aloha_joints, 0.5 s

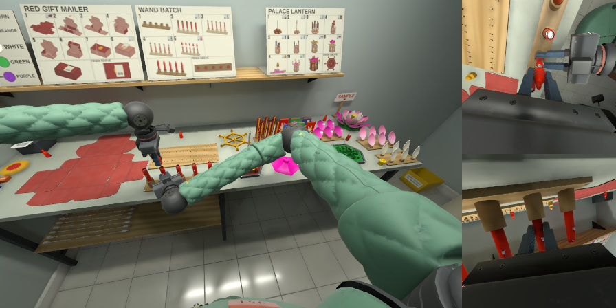R joints 76 13 -109 119 -7 -83 100, 640 220 72, 87 39 -30, -41 91 0, 18. L joints 102 54 -107 123 92 -80 162, 646 222 161, 0 0 -100, -100 -8 0, 22. Torso joints 626. Base. Camera 146 -8 612, 74 -11 -67, -15 -99 0
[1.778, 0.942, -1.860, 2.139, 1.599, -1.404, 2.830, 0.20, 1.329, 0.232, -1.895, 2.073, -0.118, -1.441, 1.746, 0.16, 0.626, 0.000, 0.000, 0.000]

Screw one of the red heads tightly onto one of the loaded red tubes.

[1.754, 0.939, -1.889, 2.139, 1.558, -1.367, 2.838, 0.16, 1.330, 0.232, -1.895, 2.073, -0.116, -1.442, 1.745, 0.00, 0.626, 0.000, 0.000, 0.000]
